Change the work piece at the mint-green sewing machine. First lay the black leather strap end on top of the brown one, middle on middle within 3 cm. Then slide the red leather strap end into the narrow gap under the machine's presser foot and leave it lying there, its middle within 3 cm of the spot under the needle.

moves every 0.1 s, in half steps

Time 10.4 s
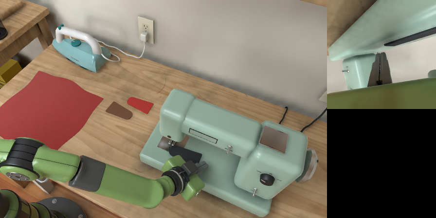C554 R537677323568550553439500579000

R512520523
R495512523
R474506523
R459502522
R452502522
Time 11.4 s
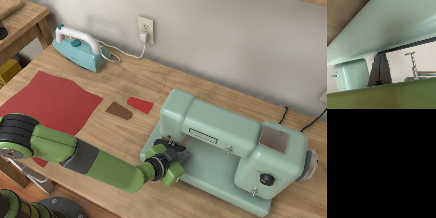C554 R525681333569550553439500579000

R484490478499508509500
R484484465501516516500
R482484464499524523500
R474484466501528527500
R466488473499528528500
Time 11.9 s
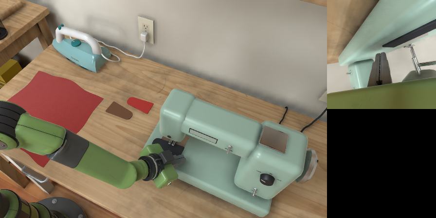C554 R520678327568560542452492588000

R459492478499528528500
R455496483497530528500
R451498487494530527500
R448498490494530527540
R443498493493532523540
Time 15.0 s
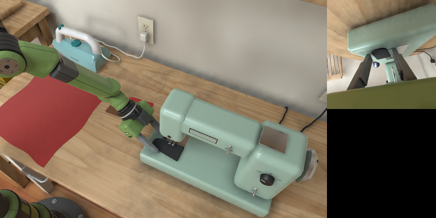C554 R502681340563571468545500589052

R501506497500500500475
hold
hold
hold
R499502498
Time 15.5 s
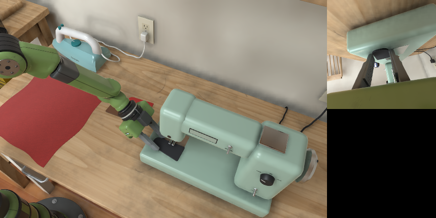C554 R502681340563571468545500589039

hold
R497502499500500500490
R483500506
R467498515
R444494529
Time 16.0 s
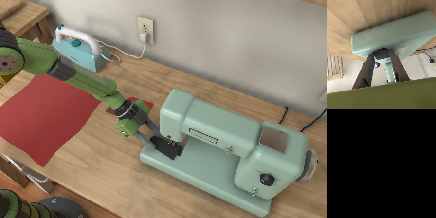C554 R498681341563571468545500589039

R432490537
R426488550
R428490562
R428500574
R428514583
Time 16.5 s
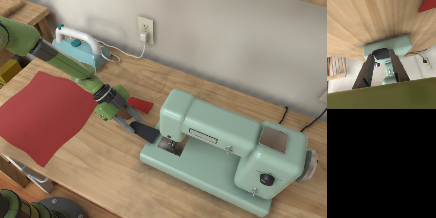C554 R480679356563571468545500589039

R429528586
R433534583
R434534581
R439532577
R448528566
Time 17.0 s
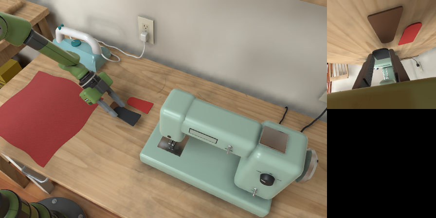C554 R464687376563570468545500589039

R460526551
R469526535
R480528528
R485528518
R491522511
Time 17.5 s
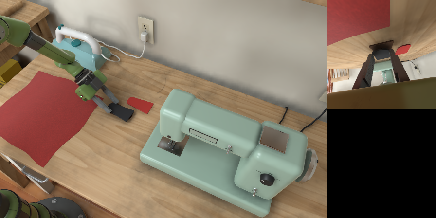C554 R458693383563571468545500589039

R496514506
hold
hold
hold
R500500500500500500510
hold
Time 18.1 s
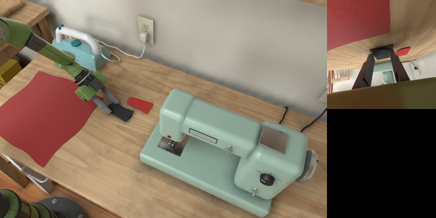C554 R458695384563571468545500589039

hold
hold
R502498499
R503486503
R510474511
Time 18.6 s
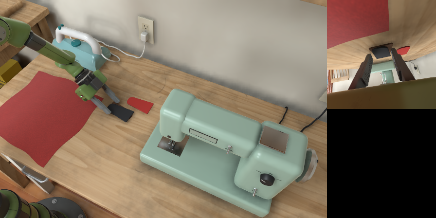C554 R458694384563571468545500589049

R523472532
R537478549500498500500
R541490554
R536502545500496500500
R528506533
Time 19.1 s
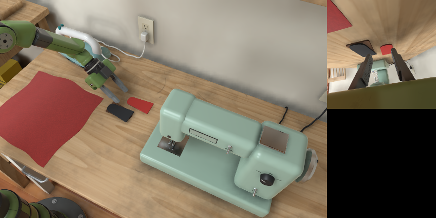C554 R466690395563571469544500590049

R518506522
hold
R503502503
hold
hold
hold
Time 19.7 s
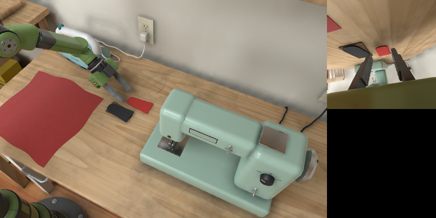C554 R468691397564571469543500590049

R510504497
R521510493
R530516488500498500500
R529518486
R524516490
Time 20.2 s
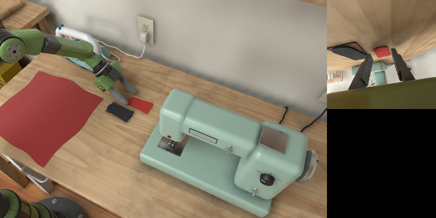C554 R473693394564571470543500590049

R518514492
R511512496
R508510498
R504508499
hold
